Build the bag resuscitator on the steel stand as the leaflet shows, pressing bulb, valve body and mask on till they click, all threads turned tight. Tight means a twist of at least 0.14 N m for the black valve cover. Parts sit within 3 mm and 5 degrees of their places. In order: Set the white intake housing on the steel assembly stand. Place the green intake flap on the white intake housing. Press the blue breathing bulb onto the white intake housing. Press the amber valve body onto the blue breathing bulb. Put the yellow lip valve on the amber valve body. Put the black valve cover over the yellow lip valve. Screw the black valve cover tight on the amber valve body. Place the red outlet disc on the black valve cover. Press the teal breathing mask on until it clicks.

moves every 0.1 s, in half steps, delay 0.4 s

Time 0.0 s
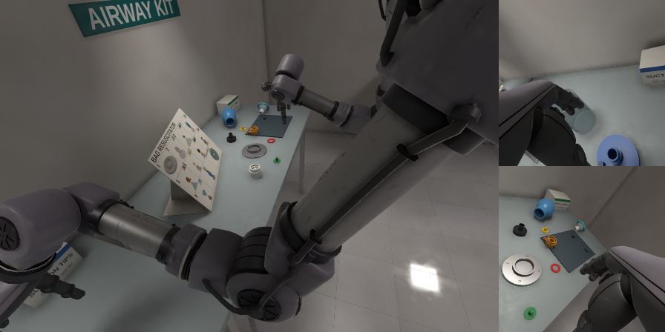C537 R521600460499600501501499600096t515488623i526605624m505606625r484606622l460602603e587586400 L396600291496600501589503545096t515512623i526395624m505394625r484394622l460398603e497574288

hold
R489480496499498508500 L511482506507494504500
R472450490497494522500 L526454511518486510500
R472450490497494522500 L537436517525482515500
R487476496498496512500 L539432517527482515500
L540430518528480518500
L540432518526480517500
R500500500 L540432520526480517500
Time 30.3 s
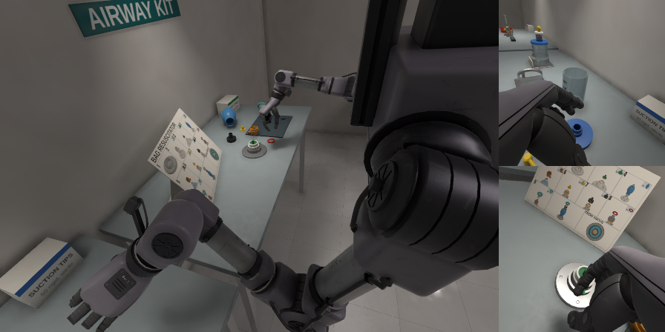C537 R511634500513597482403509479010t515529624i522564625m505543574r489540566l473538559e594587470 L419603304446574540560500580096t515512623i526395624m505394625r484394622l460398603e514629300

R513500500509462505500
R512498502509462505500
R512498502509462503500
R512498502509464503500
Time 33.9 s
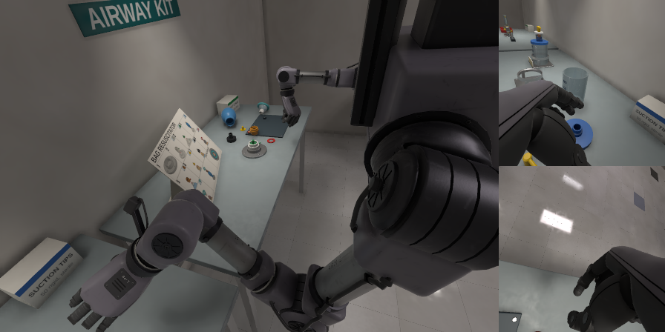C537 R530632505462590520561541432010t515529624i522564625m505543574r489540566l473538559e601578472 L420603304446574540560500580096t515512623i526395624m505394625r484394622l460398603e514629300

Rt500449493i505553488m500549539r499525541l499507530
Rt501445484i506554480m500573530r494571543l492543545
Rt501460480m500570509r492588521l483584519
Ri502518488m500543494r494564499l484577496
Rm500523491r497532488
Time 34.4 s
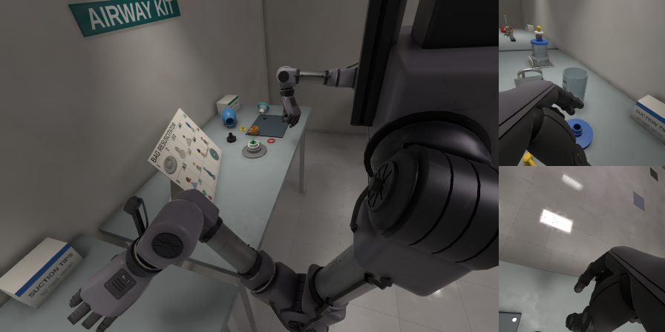C537 R530632505462590520561541432027t515520627i523577626m505545582r489539569l473538560e601578472 L420603304446574540560500580096t515512623i526395624m505394625r484394622l460398603e514629300

Rr499512493l497512488
Rl499505493
Rm500501499l499504495 B499498502
B497493505
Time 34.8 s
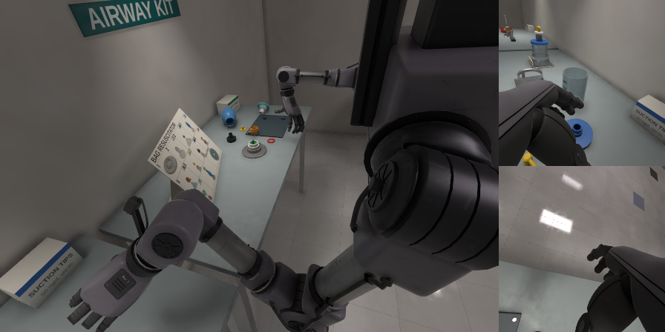C537 R530632505462590520561541432096t515464609i529630607m505623611r482621608l458611597e601578472 L420603304446574540560500580096t515512623i526395624m505394625r484394622l460398603e514629300

B495488508
B493483511
B492478515
B490473518
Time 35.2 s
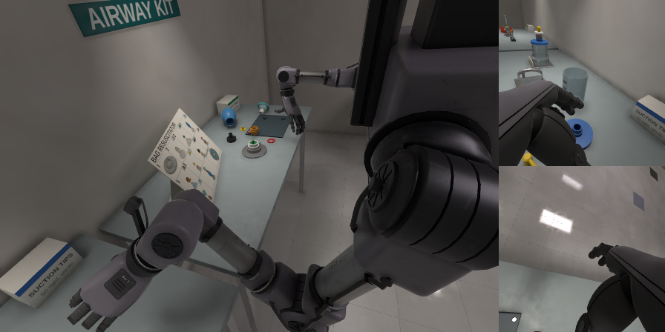C537 R530632505462590520561541432096t515463607i529632605m505634605r481633602l455623584e601578472 L420603304446574540560500580096t515512623i526395624m505394625r484394622l460398603e514629300

B488469521
B486464525
B484460528
B483456530
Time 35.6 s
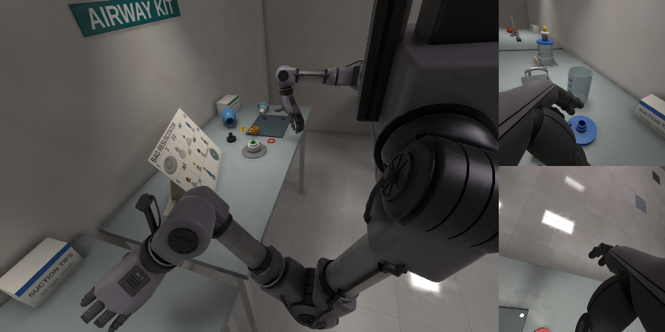C537 R530632509462590519563541434096t515463607i529632605m505633605r481633601l455625582e602578479 L426603304445574538557500582096t515512623i526395624m505394625r484394622l460398603e520629304

B482452533
B481449536
B480446537
B479442539
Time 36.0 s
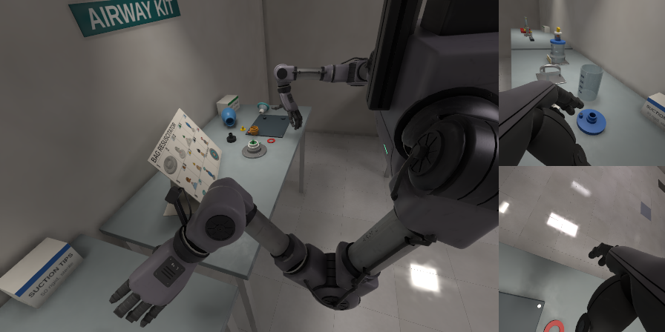C537 R528632517460590516568541439096t515463607i529632605m505633605r481633601l455625582e602578493 L439603306442574534551500586096t515512623i526395624m505394625r484394622l460398603e533629312

B477438542
B476436544
B476434546
B476432547
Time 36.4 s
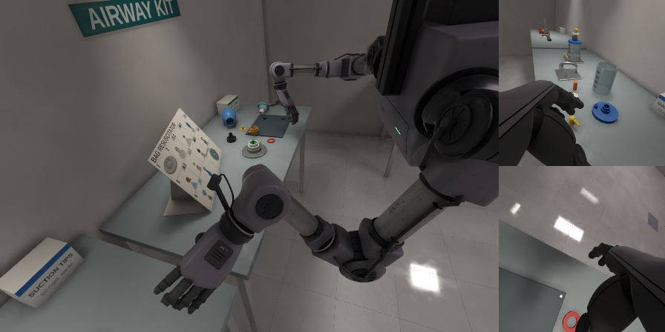C537 R525632529459590512574541446096t515463607i529632605m505633605r481633601l455625582e601578513 L458603310439574528542500591096t515512623i526395624m505394625r484394622l460398603e551629326

B475432547
B475430547
B474429549
B474428549
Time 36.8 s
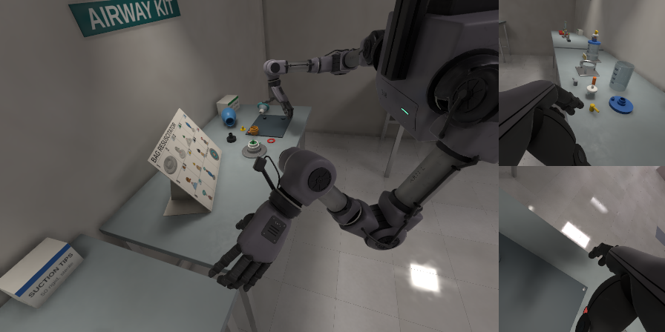C537 R518632546458590506581540458096t515463607i529632605m505633605r481633601l455625582e594578544 L484603320436574519528500596096t515512623i526395624m505394625r484394622l460398603e576629352

B475429548
B475430548
B474429549
B474430548
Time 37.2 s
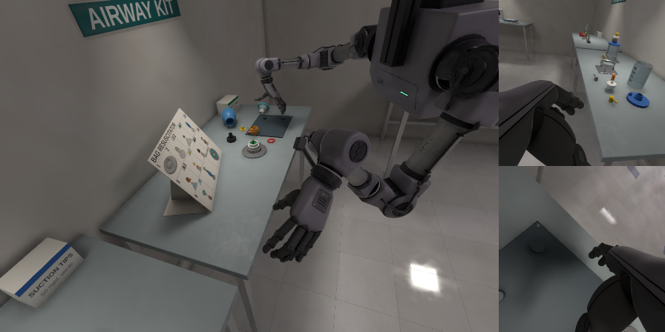C537 R508632562457590500586541470096t515463607i529632605m505633605r481633601l455625582e585578570 L508603332434574510514500599096t515512623i526395624m505394625r484394622l460398603e594629377

B476433546
B476434545
B476435544
B477437543
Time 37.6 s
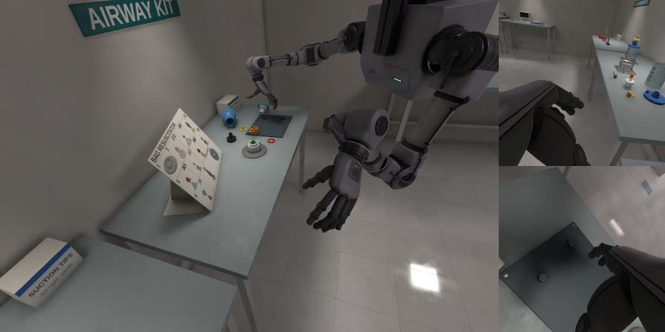C537 R498632573458590494589541481096t515463607i529632605m505633605r481633601l455625582e575578589 L527602346433574501501500600096t515512623i526395624m505394625r484394622l460398603e606629398

B478440541
B479443539
B480447537
B482452533
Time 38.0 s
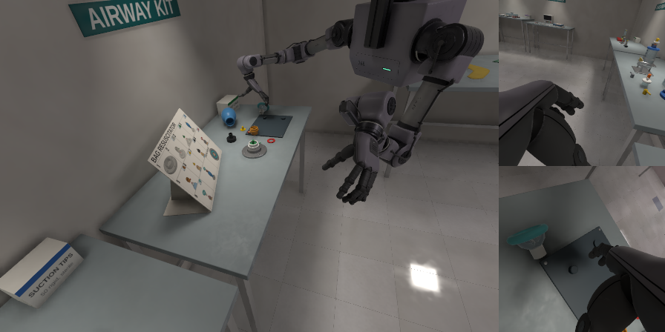C537 R486632585459590489591541493096t515463607i529632605m505633605r481633601l455625582e560578611 L545602364433574492488500599096t515512623i526395624m505394625r484394622l460398603e616629426

B483455531
B484458529
B485462527
B487466523
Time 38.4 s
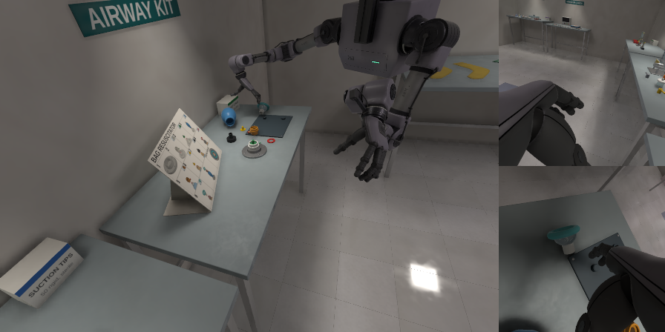C537 R473632595461590483591541505096t515463607i529632605m505633605r481633601l455625582e541578631 L560603383435574483475500597096t515512623i526395624m505394625r484394622l460398603e623629456

B489471520
B491476517
B493481513
B494486509
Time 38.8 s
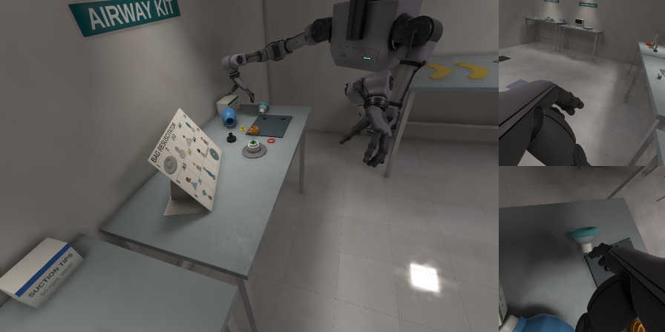C537 R465632599462590480591541512096t515463607i529632605m505633605r481633601l455625582e532578639 L568603395436574479468500595096t515512623i526395624m505394625r484394622l460398603e625629469

B496491506
hold
hold
hold
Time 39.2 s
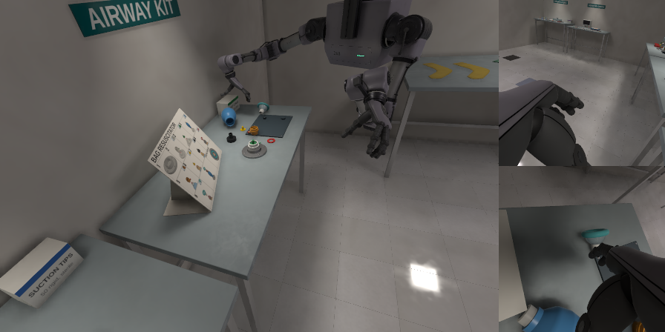C537 R459632602463590479590541516096t515463607i529632605m505633605r481633601l455625582e524578645 L572603403438574475463500593096t515512623i526395624m505394625r484394622l460398603e625629481

hold
hold
R487500487491494498500t500503502i499495504m500497503r500497503l501497504
R478502474483488496500t500507505i499492507m500494506r501494506l501494507
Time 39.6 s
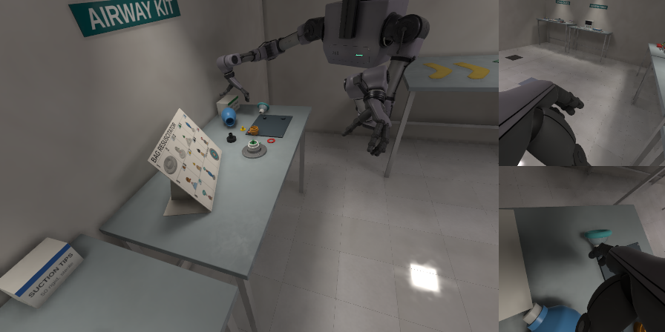C537 R458632603463590478590541517096t515463607i529632605m505633605r481633601l455625582e523578647 L573603404438574475462500593096t515512623i526395624m505394625r484394622l460398603e625629483

R483502477485490497500t500506504i499489509m500491508r501491509l502492509
Rt500505505i499494505m500492507r501490509
Rt500504505i499494504r501495504l501497503
Rm500496503r500496503
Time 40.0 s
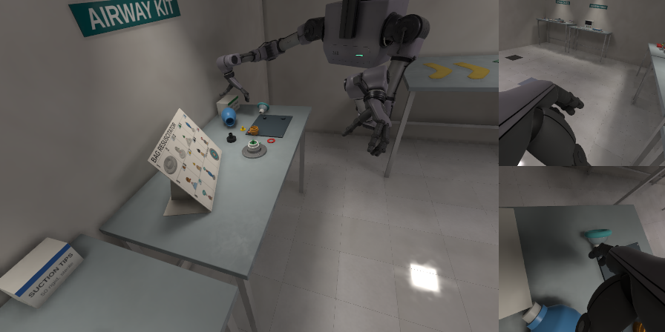C537 R458632602464590476590540518096t515463607i529632605m505633606r481633602l455624583e522580645 L573603405438574475462500593096t515512623i526395624m505394625r484394622l460398603e625629483

R500500498t499505503m500499500r500498501
R497506497500502500500t499516507i500492504m500495501
R491528486500504500500t500501501i500500501m500499501
R482548473500506500500t500506503i500497501m500497501
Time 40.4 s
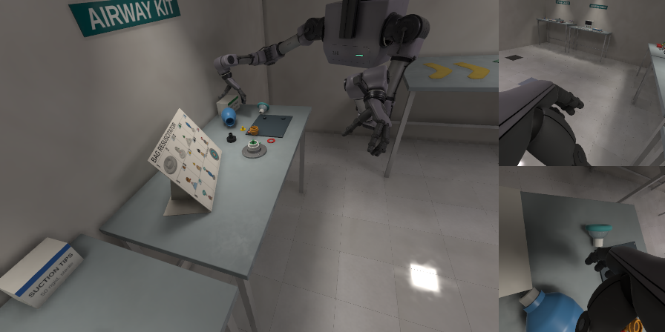C537 R456632599467589468589540519096t515471614i528622614m505623615r482622612l458614594e521584642 L573603405438574475462500593096t515512623i526395624m505394625r484394622l460398603e625629483

R478560466500506500500t500490495i500504498m500501500
R477558470t500494497m500501500
R476560477500502502500t500494497
R482552482i500501500
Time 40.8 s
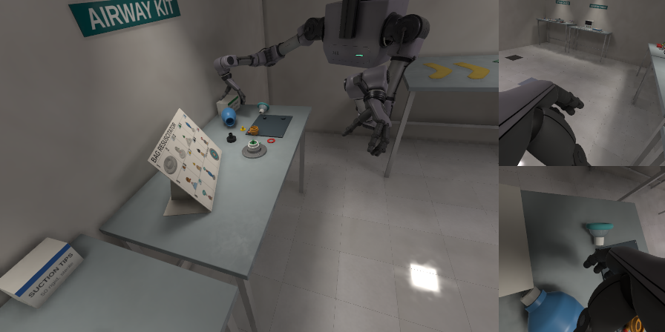C537 R454635598466589469590541518096t515481620i527616617m505619616r482620613l458613595e521587639 L573603405438574475462500593096t515512623i526395624m505394625r484394622l460398603e625629483

R489534488
hold
hold
R500500500
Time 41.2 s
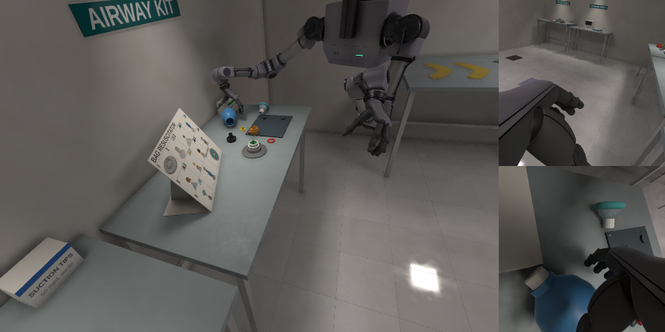C537 R450647592465589469590541516096t515473616i527619615m505621616r482620613l458613595e520600624 L573603404438574475462500593096t515512623i526395624m505394625r484394622l460398603e625629483

Rt500502501i500497502m500498502r500498501l501498502
Rt500505502i499494504m500495504r501495503l501495504
hold
Rt500504501i499494503m500494503r500496503l501495503
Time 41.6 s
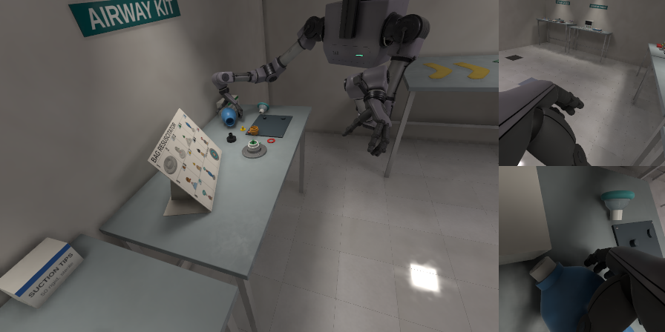C537 R448651590465588469590541515096t515473616i528620616m505621616r482620613l458613595e520603619 L573603404438574475462500593096t515512623i526395624m505394625r484394622l460398603e625629483

Rt500503501i499495503m500494503r500497503l501495503
Rt500503501i499496503m500495503r500497503l501495503
Rt500503502i500497502m500496503r500495503l501496503
Ri499494503m500496503r501494503l501497503
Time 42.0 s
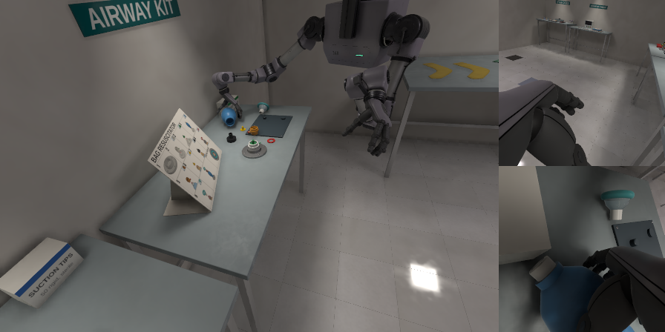C537 R448651590465588470590541515096t515477618i527615619m505617619r483616615l459609598e520603619 L573603404438574475462500593096t515512623i526395624m505394625r484394622l460398603e625629483

Rt500502501i499494503m500495502r501494503l501497502
Rt500505502m500494501r501495502l501496502
Rt500506503i500496502m500494501r500495501l501496502
Ri500495501r500496501l501496502
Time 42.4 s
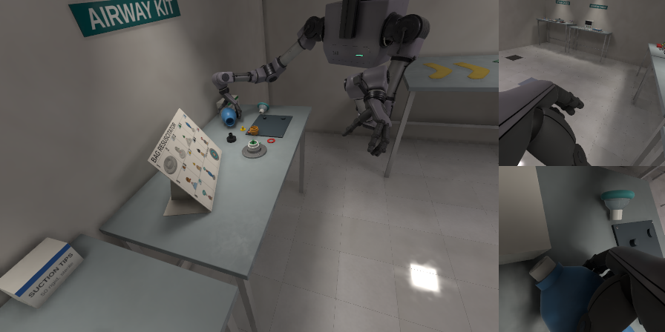C537 R448651590465588470590541515096t515480619i526610622m505611623r483613619l460604602e520603619 L573603404438574475462500593096t515512623i526395624m505394625r484394622l460398603e625629483

Rt500504502i500496500m500494500r501495500l501495502
Rt500501500i500496500r500495500l501495502
Ri500496500m500495500r500495500
Ri500495500m500495500r500495500l501497501
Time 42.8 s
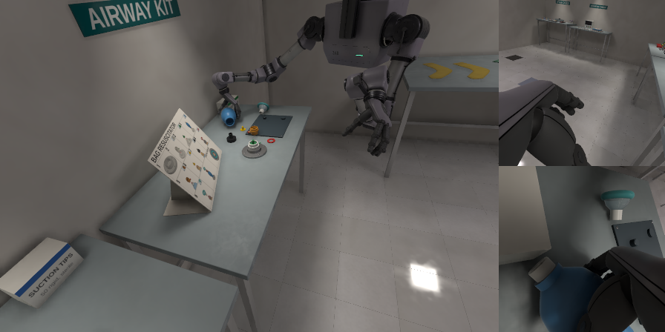C537 R448651590465588470590541515096t515486622i526603625m505603625r484605621l462596606e520603619 L573603404438574475462500593096t515512623i526395624m505394625r484394622l460398603e625629483

Ri500495500m500495500r500495500l501495501
Rt500487494i500501500m500499500r501494500l500499500
Rt500504501i500492501m500496500l499503499
Rt500524506i499481501m500490500r500496500l499504499
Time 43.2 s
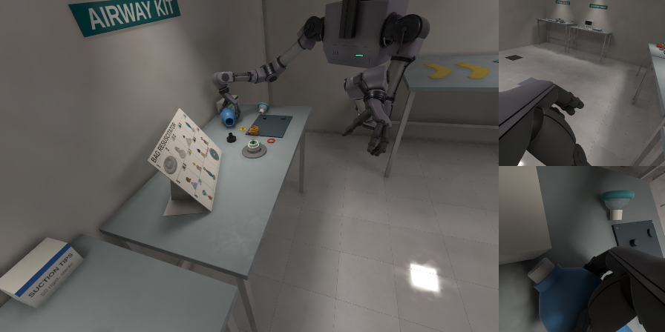C537 R448651590465588470590541515096t515485622i525598626m505598625r485599622l463591608e520603619 L573603404438574475462500593096t515512623i526395624m505394625r484394622l460398603e625629483

Rt500541507i498475499m500487499r500497500l500501500
Rt501537504i498479499m500489499
R502500500t503543501i498471496m500483498r500495500l501496501
R502490500i498470496m500482498r500493500l501493501
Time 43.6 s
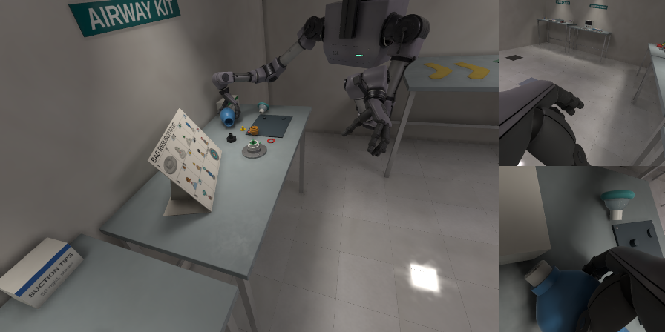C537 R448651590465589470590541515096t515479619i525595626m505595625r485593622l463589609e520603619 L573603404438574475462500593096t515512623i526395624m505394625r484394622l460398603e625629483

R502476500500502498500l502493501
R501458494499508496500m500484498r500494500
R505450485496514493500
R510464473494522489500
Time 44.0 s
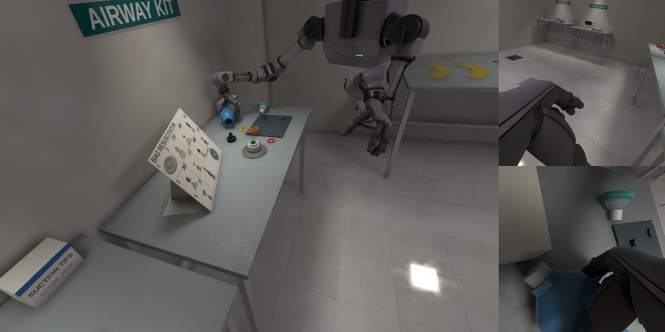C537 R448651590465588470590541515087t514489623i524590626m505591625r485591622l463589609e520603619 L573603404438574475462500593096t515512623i526395624m505394625r484394622l460398603e625629483

R517484464491530486500
R520494459490534484500
R520494459490532482500
R518492459492532481500
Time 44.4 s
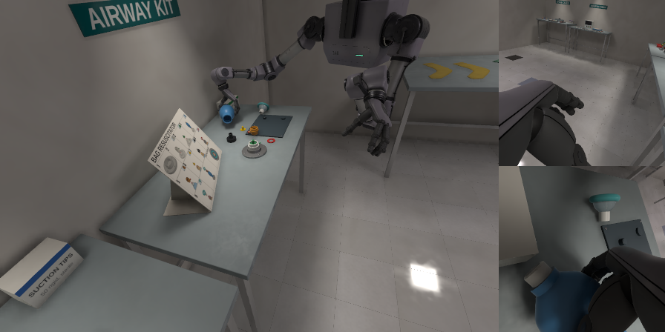C537 R449644588466589471592539510087t514488623i524589626m505590625r485589622l464583610e519600621 L573603404438574475462500593096t515512623i526395624m505394625r484394622l460398603e625629483

R517490457492532481500
R519488455491532479500
R519488455493532479500
R518486453493532479500
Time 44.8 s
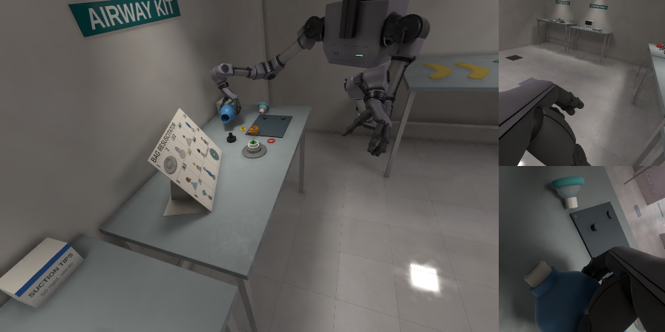C537 R453641580469591472595528486087t514488623i524589626m505590625r485589622l465582610e518600621 L573603404438574475462500593096t515512623i526395624m505394625r484394622l460398603e625629483

R518484453493530477500
R518482453495530477500
R518482451495530477500
R518482451495530477500
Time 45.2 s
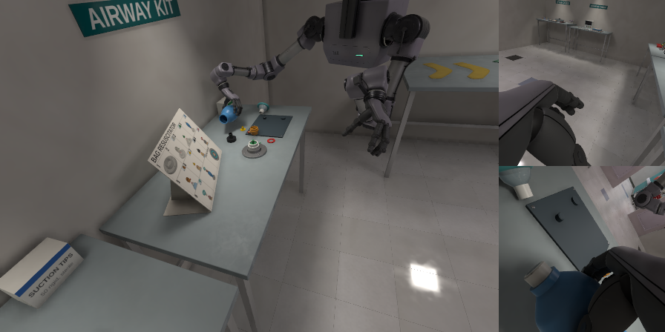C537 R457639571477594474592512462087t514488623i524589626m505590625r485589622l465582610e518600619 L573603404438574475462500593096t515512623i526395624m505394625r484394622l460398603e625629483

R517480449494530475500
R517478449496528474500
R517478447496528474500
R515478448497528476500t503541501r500494500
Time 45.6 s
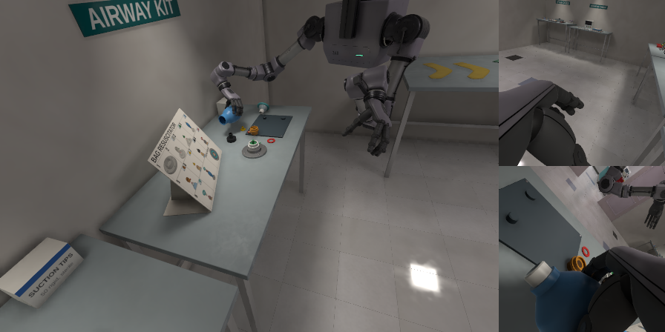C537 R462636561487596475581496442087t514488623i524589626m505590625r485589622l465582610e518601617 L573603404438574475462500593096t515512623i526395624m505394625r484394622l460398603e625629483

R513476446494528475500
R512476444494528475500
R510476443496528474500
R510474443496528474500
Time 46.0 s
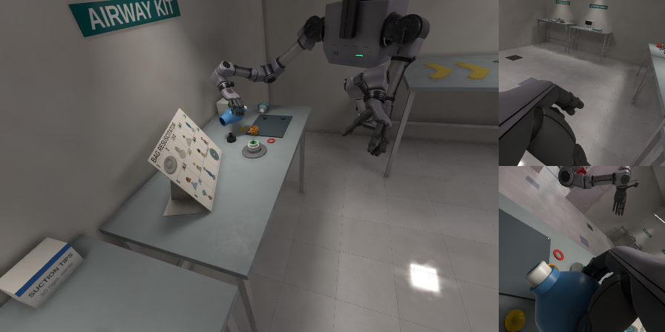C537 R466632550500597474565480426087t515488623i524589626m505590625r485589622l465582610e518603614 L573603404438574475462500593096t515512623i526395624m505394625r484394622l460398603e625629483

R508472443496530474500
R506474443496530474500
R504474444494528475500
R504472442494528475500
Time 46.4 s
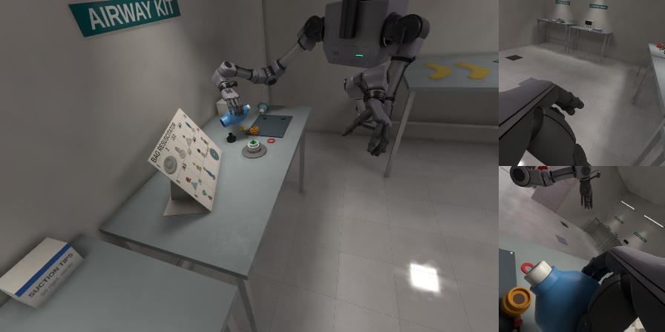C537 R469627538512595470543468416087t515488623i524589626m505590625r485589622l465582610e518605610 L573603404438574475462500593096t515512623i526395624m505394625r484394622l460398603e625629483

R502474444495528477500
R500474445495528477500
R498474445495530477500
R497472447493530477500t501540501i498471496r500494500
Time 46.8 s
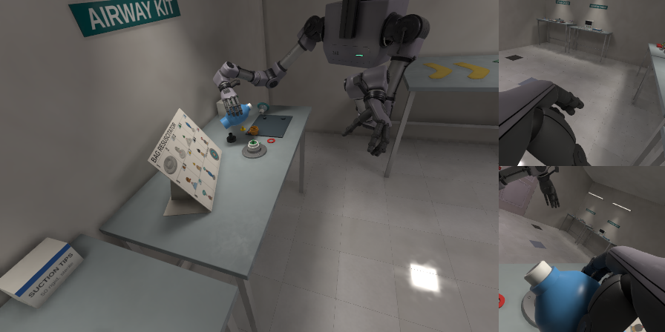C537 R471620524525589463514459410087t515488623i524589626m505590625r485589622l465582610e519608603 L573603404438574475462500593096t515512623i526395624m505394625r484394622l460398603e625629483

R495474450493530477500
R494474452493530477500
R492474455493530477500
R493474457491530477500
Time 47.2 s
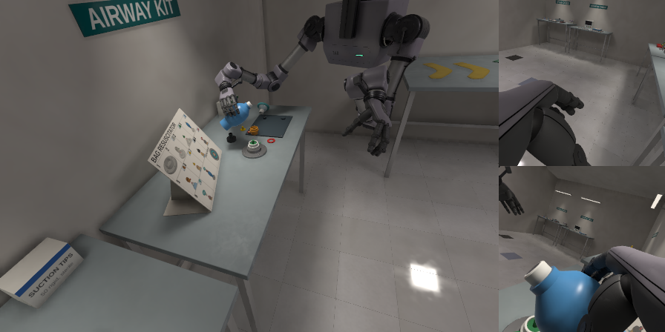C537 R471615513531584455490456411087t515488623i524589626m505590625r485589622l465582610e521611598 L573603404438574475462500593096t515512623i526395624m505394625r484394622l460398603e625629483

R491476459491528477500
R490478463491528477500
R491476467489528476500
R492478471489528476500
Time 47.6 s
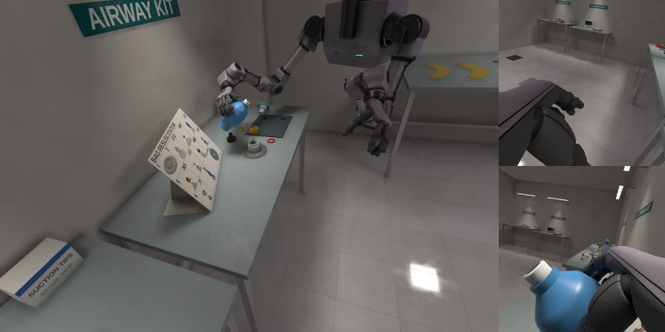C537 R470609502533576444463456418087t515488623i524589626m505590625r485589622l465582610e524614591 L573603404438574475462500593096t515512623i526395624m505394625r484394622l460398603e625629483

R492480473489528476500
R491480477489526476500
R491482479489526476500
R490482484488526474500
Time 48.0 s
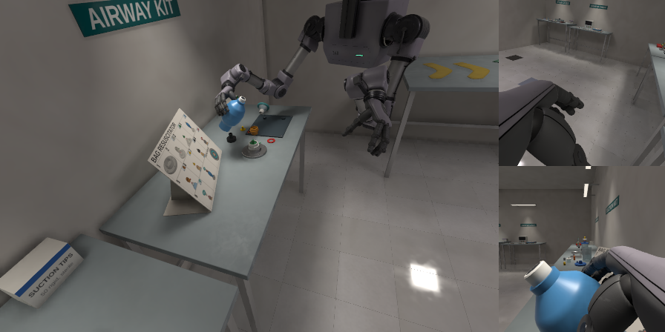C537 R468603493533565431439459432087t515488623i524589626m505590625r485589622l465582610e528617584 L573603404438574475462500593096t515512623i526395624m505394625r484394622l460398603e625629483

R493486487489522476500
R496492493493514487500
Rt501539501i498471496r500494500
hold
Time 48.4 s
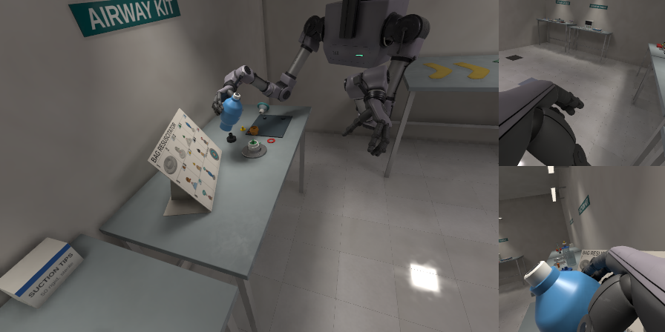C537 R466599488529553420420467449087t515488623i524589626m505590625r485589622l465582610e533620578 L573603404438574475462500593096t515512623i526395624m505394625r484394622l460398603e625629483

hold
R497496497494510489500
R495492495489518476500
R496492493486522472500
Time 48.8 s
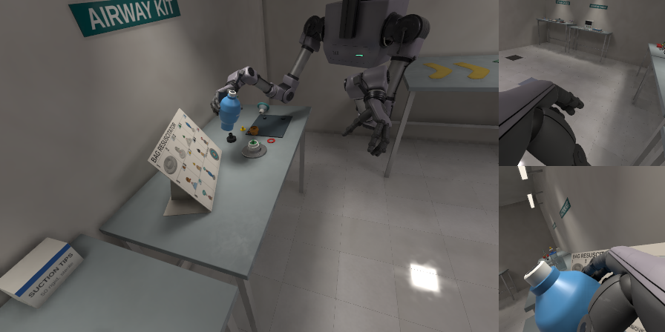C537 R465597486525546415412474460087t515488623i524589626m505590625r485589622l465582610e536621574 L573603404438574475462500593096t515512623i526395624m505394625r484394622l460398603e625629483

R495492495486524472500
R495494497486522472500
R496496499486520472500
R498500498492512483500
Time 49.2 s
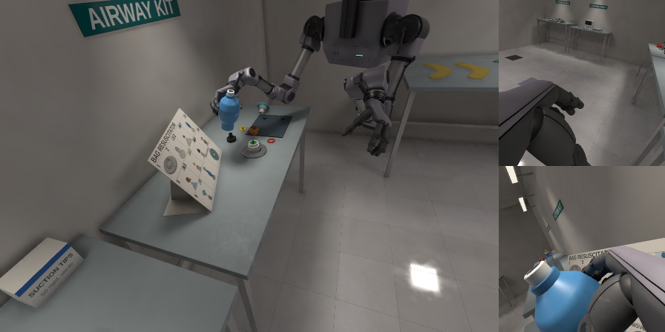C537 R464596485523540411408480467087t515488623i524589626m505590625r485589622l465582610e538622573 L573603404438574475462500593096t515512623i526395624m505394625r484394622l460398603e625629483

R498500500
hold
R500498500500500500500
hold
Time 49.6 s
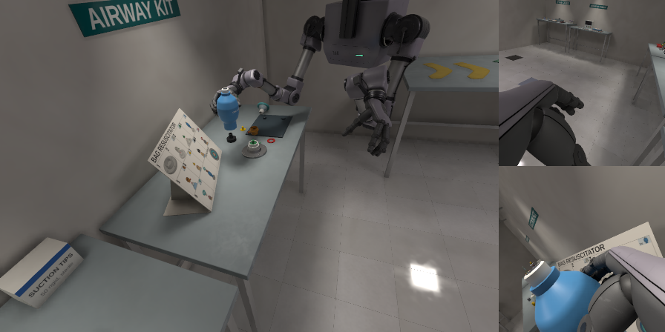C537 R463594484515526405401497484087t515488623i524589626m505590625r485589622l465582610e543624568 L573603404438574475462500593096t515512623i526395624m505394625r484394622l460398603e625629483

hold
B491501501
Rt501538501i498471496r500494500 B475502502
B460502503
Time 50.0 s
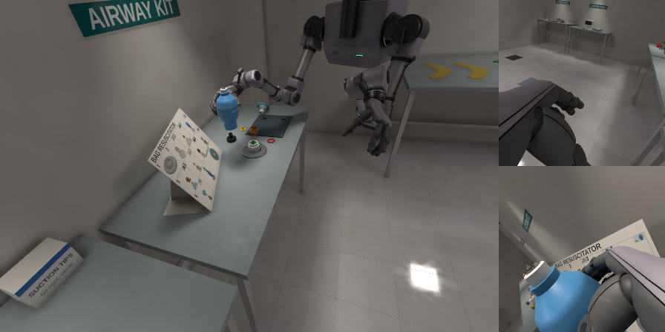C537 R463594484514525404401500486087t515488623i524589626m505590625r485589622l465582610e544624568 L573603404438574475462500593096t515512623i526395624m505394625r484394622l460398603e625629483

B451503504
B451503505
B460502504
B474501502
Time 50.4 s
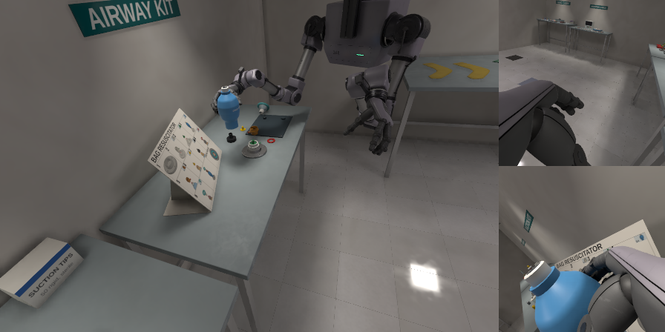C537 R465593485514525404401499485087t515488623i524589626m505590625r485589622l465582610e547624570 L576602406438574474462500592096t515512623i526395624m505394625r484394622l460398603e629629485

hold
hold
hold
hold
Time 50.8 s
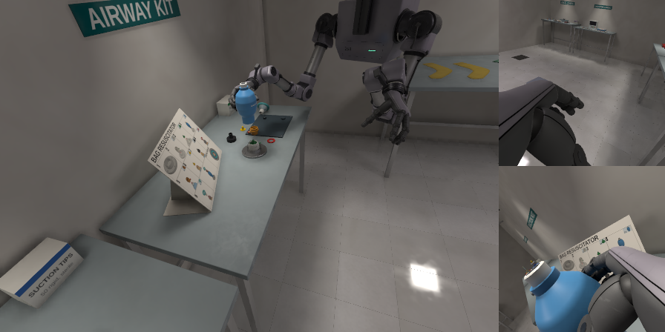C537 R484594496515525404401500484087t514488622i524589626m505590625r485589622l465582610e563624580 L596603418439574474461500592096t515512623i526395624m505394625r484394622l460398603e646629497

Rt502537501i498471496r499494500
hold
hold
R498530500
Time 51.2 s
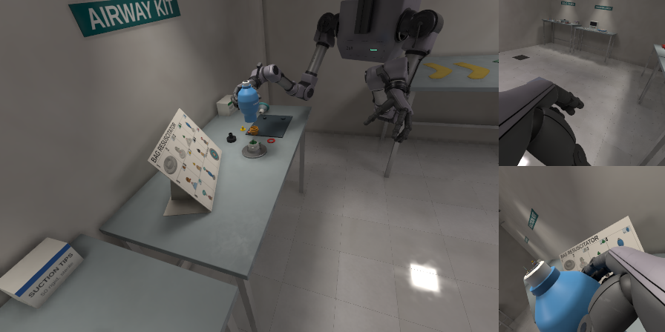C537 R485593496515525404401499484087t514488622i524589626m505590625r485589622l465582610e565624582 L597602418438574474461500592096t515512623i526395624m505394625r484394622l460398603e648629498

R498564502
R499580504500500500500
R498576502
R496576503500500502500
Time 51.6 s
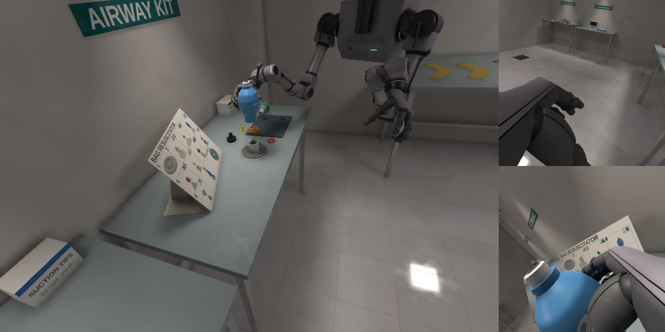C537 R485594497515525404401500484087t515488623i524589626m505590625r485589622l465582610e565624582 L597603419438574474461500592096t515512623i526395624m505394625r484394622l460398603e648629498

R496570503
R498546502
R500516502500500500500
hold
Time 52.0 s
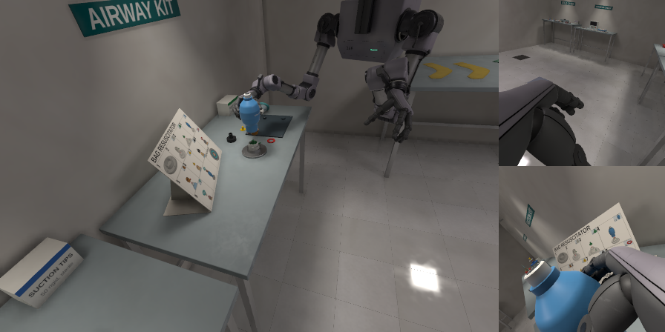C537 R485609497515525404401499484087t515488623i524589626m505590625r485589622l465582610e569626586 L597603419438574474461500592096t515512623i526395624m505394625r484394622l460398603e648629498

hold
hold
Rt502536501i498470496r499494500
R498498498i498470496r499494500
